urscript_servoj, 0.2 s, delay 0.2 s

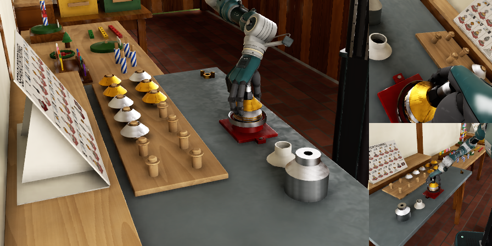R joints 21 47 -60 119 9 -66 70, 430 -100 75, -1 10 -99, 100 1 0, 73, tips 15 2 124, 24 91 125, 6 88 126, -10 41 64, -21 40 57. Torso joints 824. Base. Camera 1468 656 615, -65 -63 -42, -68 73 -4
servoj([0.3724, 0.8265, -1.0511, 2.0745, 0.1605, -1.1470, 1.2232])
rq_move(62)
set_thumb([0.015, 0.002, 0.124])
set_index([0.024, 0.091, 0.125])
set_middle([0.006, 0.088, 0.126])
set_ring([-0.010, 0.041, 0.064])
set_little([-0.021, 0.040, 0.057])
set_torso([0.824])
set_base([0.000, 0.000, 0.0000])

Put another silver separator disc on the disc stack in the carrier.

rq_move(23)
set_thumb([0.015, -0.007, 0.124])
set_index([0.024, 0.101, 0.125])
set_middle([0.006, 0.100, 0.126])
set_ring([-0.010, 0.041, 0.065])
set_little([-0.021, 0.040, 0.058])
set_base([0.000, 0.000, -0.0001])
